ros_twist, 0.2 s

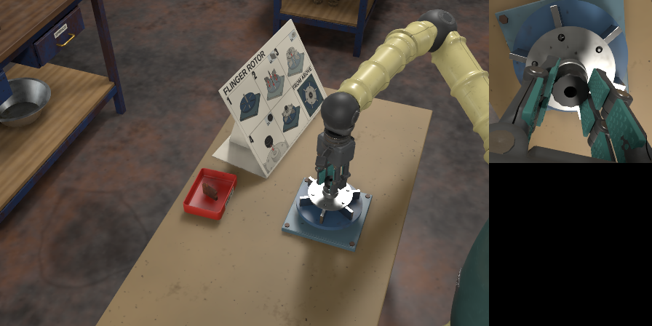R 554 -122 955, 0 0 -100, 87 -50 0, 35. Base. Camera 362 902 2030, 28 -66 -70, -93 -37 -2

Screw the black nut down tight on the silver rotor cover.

twist: {linear: {x: -0.002, y: -0.003, z: -0.027}, angular: {x: 0.00, y: 0.00, z: 0.00}}
gripper: {position: 0.000}
cmd_vel: {linear: {x: 0.000, y: 0.000}, angular: {z: 0.00}}
